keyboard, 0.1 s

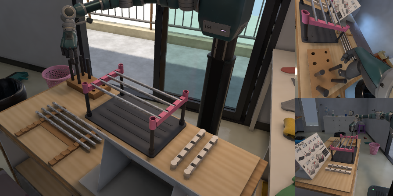R -350 573 1129, 1 100 0, 14 0 -99, 29, tips 15 25 125, 24 69 125, 6 69 126, -10 41 66, -22 39 59. Base. Camera 1536, 1 58 82, 100 -2 0

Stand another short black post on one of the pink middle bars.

> f7 x10 thumb 0 2 0 index 0 -2 0 middle 0 -2 0
